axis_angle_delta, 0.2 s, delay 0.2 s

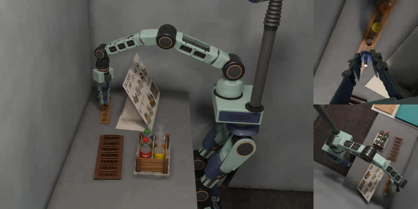R 687 -57 96, 0 0 -100, -69 -72 0, 24. Base. Camera 347 1666 1110, 3 -86 -51, -100 -5 4

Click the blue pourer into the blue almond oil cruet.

position: -1.7 8.1 6.1; rotation: 0.00 0.02 1.00 12.3; gripper: 0.0
base: 0.0 0.0 0.0
